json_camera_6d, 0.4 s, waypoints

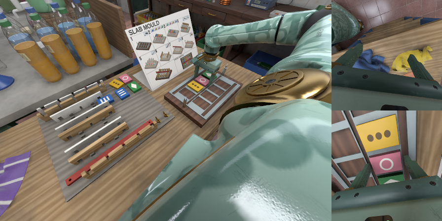R 198 -169 659, 1 58 81, -69 -58 43, 81. L -475 518 -6, -1 58 81, -98 18 -13, 110. Base. Head -48 54. Camera 1312, 0 -59 -81
{"right": {"position": [0.198, -0.169, 0.659], "rotation": [-0.724, 0.565, -0.396, -0.690, -0.585, 0.427], "gripper": 0.081}, "left": {"position": [-0.475, 0.518, -0.006], "rotation": [0.222, 0.795, -0.565, -0.975, 0.176, -0.135], "gripper": 0.110}, "base": [0.000, 0.000, 0.000], "head": [-0.837, 0.943]}

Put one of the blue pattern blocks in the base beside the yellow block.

{"right": {"position": [0.133, -0.172, 0.604], "rotation": [-0.724, 0.565, -0.396, -0.690, -0.585, 0.427], "gripper": 0.084}, "left": {"position": [-0.475, 0.519, -0.006], "rotation": [0.222, 0.795, -0.564, -0.975, 0.176, -0.135], "gripper": 0.110}, "base": [0.000, 0.000, 0.000], "head": [-0.836, 0.943]}
